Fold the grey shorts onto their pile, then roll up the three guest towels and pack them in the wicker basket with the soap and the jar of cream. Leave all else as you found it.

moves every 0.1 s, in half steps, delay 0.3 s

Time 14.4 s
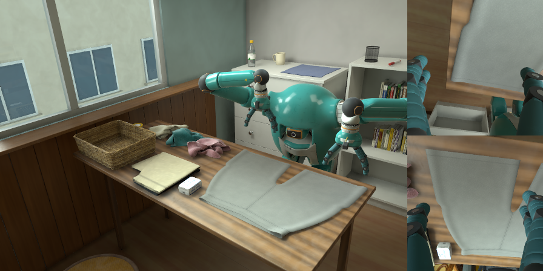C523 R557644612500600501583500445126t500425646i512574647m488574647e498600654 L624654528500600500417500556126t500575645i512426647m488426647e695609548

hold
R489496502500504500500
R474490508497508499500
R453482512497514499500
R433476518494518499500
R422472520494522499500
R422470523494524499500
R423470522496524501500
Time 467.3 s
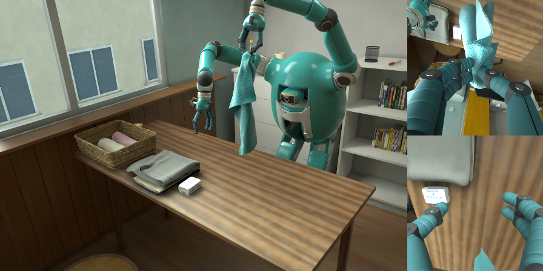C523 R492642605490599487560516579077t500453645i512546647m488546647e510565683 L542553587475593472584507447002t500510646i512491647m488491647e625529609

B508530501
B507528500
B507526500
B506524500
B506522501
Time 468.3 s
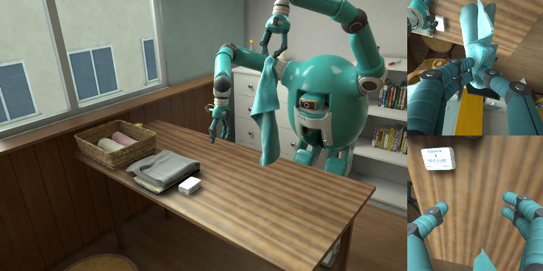C523 R508642580490599487559516579077t500453645i512546647m488546647e526565658 L559553562475593472585507447002t500510646i512491647m488491647e642529584

B501505500
B501503500
hold
hold
hold
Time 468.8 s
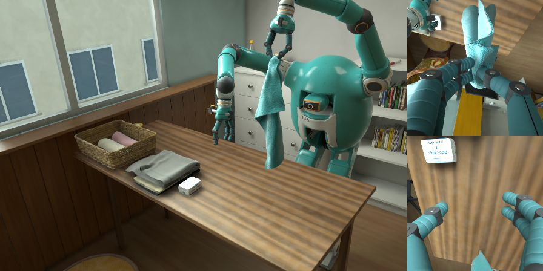C523 R511642576490599487559516579077t500453645i512546647m488546647e528565655 L561553559475593472585507447002t500510646i512491647m488491647e644529581

hold
hold
hold
hold
hold
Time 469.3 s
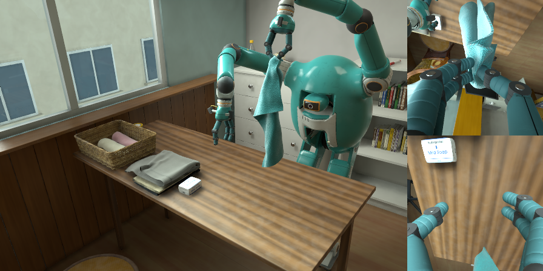C523 R511642576491599487559516579077t500453645i512546647m488546647e528565655 L561553559475593472585507447002t500510646i512491647m488491647e644529581

hold
hold
hold
hold
hold
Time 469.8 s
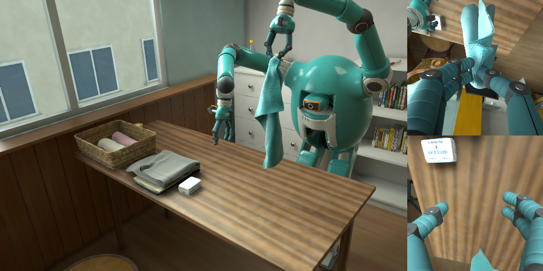C523 R511642576491599487559516579077t500453645i512546647m488546647e528565655 L561553559475593472585507447002t500510646i512491647m488491647e644529581

hold
hold
hold
hold
hold
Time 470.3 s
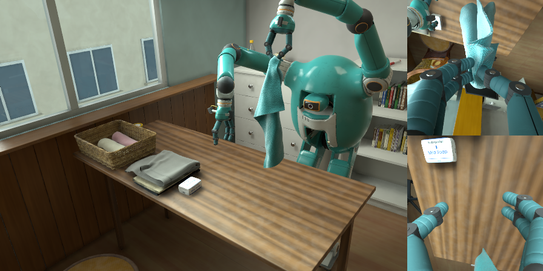C523 R511642576491599487559516579077t500453645i512546647m488546647e528565655 L561553559475593472585507447002t500510646i512491647m488491647e644529581

hold
hold
hold
hold
hold
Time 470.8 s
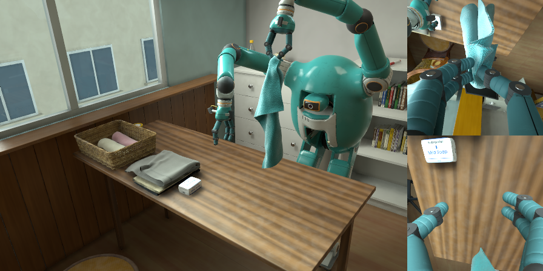C523 R511642576491599487559516579077t500453645i512546647m488546647e528565655 L561553559475593472585507447002t500510646i512491647m488491647e644529581

hold
hold
hold
hold
hold
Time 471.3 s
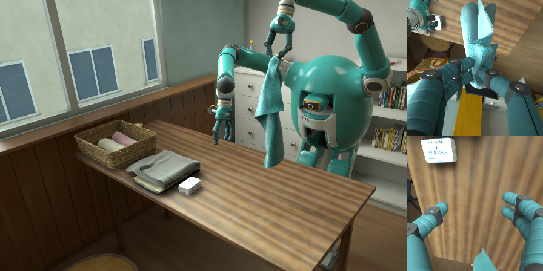C523 R511642576491599487559516579077t500453645i512546647m488546647e528565655 L561553559475593472585507447002t500510646i512491647m488492647e644529581

hold
hold
hold
hold
hold
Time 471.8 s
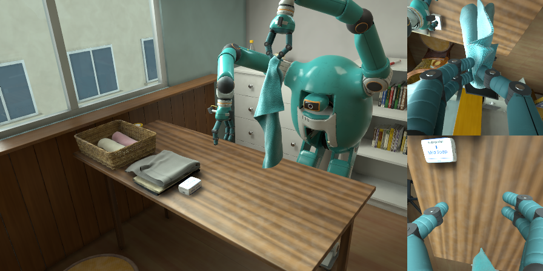C523 R511642576491599487559516579077t500453645i512546647m488546647e528565655 L561553559475593472585507447002t500510646i512491647m488492647e644529581

hold
hold
hold
hold
hold
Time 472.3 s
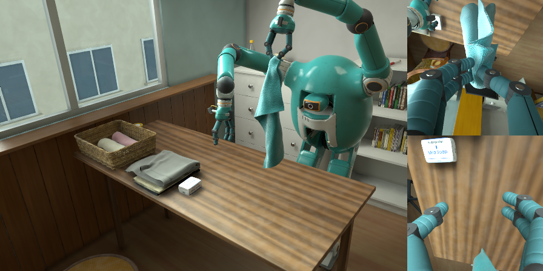C523 R511642576491599487559516579077t500453645i512546647m488546647e528565655 L561553559475593472585507447002t500510646i512491647m488492647e644529581

hold
hold
hold
hold
hold
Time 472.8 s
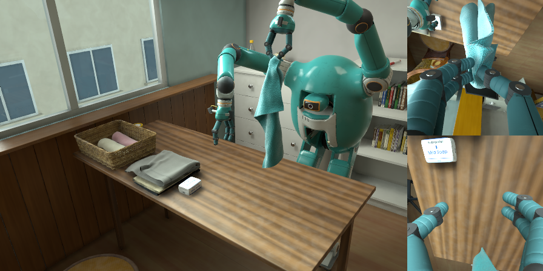C523 R511642576491599487559516579077t500453645i512546647m488546647e528565655 L561553559475593472585507447002t500510646i512491647m488492647e644529581

hold
hold
hold
hold
hold
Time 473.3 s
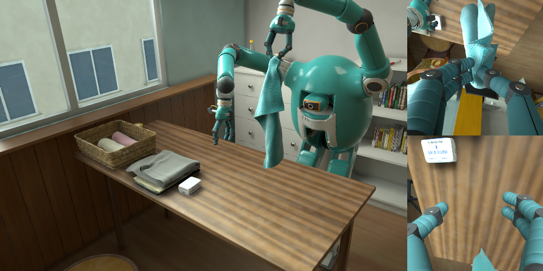C523 R511642576491599487559516579077t500453645i512546647m488546647e528565655 L561553559475593472585507447002t500510646i512491647m488492647e644529581

hold
R501496502499500498500t500505500i500495500m500495500 L502500499499506498500
R503490505497500495500 L502500499497514495500
R504484509495500492500t500505500i500495500m500495500 L502500496493524493500
R505480511493500490500t500505500i500495500m500495500 L504500495492530491500
R505478511493500490500t500503500i500498500m500498500 L505500497491534489500
R505478511495498489500t500506500i500495500m500495500 L505500497491534489500
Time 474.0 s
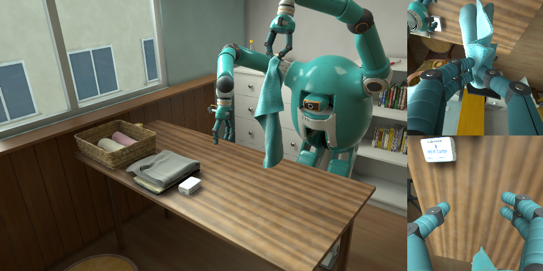C523 R511641577493599486560516579069t500456645i512542647m488543647e527564657 L561553558475593472581504441002t500510646i512491647m488492647e644529580

R505478511495498489500t500501500i500499500m500499500 L504498495491534489500
R505480511492500488500t500505500i500496500m500496500 L504498495491532489500
R507480510492500488500t500499500i500501500m500499500 L503500498491532489500
R507480510494500487500i500501500m500501500 L503500498491534489500
R507480510495500489500i500501500m500501500 L503500498492534491500
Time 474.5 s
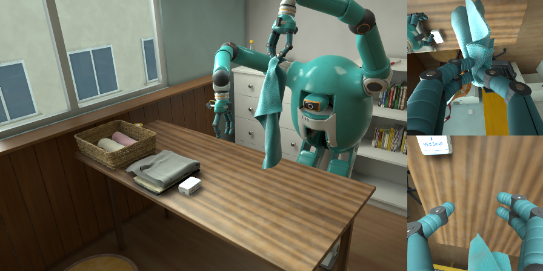C523 R513635580502598480561514578059t500462645i512538647m488538647e525564665 L562553557475593472558492419001t500510646i512491647m488492647e645530578

R507480510493498490500 L502500496492532491500
R508480512493498490500e497496524 L501500497491532489500
R508480512494500487500e499494520 L500500500491534489500
R505478511494500487500e497498521 L501498502491534489500
R507480510493500490500 L500500500491532489500
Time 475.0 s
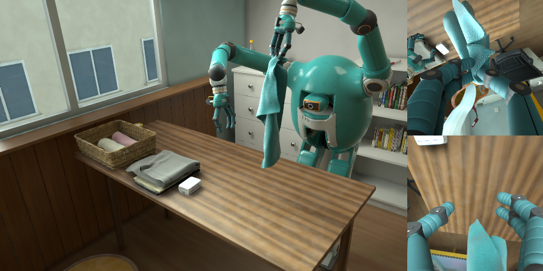C523 R515629582512596474562513578059t500461645i512538647m488538647e523564671 L563553556475593472530480407001t500510646i512492647m488492647e646530576

R507476507493500490500 L498496501492532491500
R508482512495498489500 L500504500491534489500
R507480510492498488500 L502500499491534489500
R507480510492500488500 L500498500492532491500
R509482511495500489500 L500500500492532491500
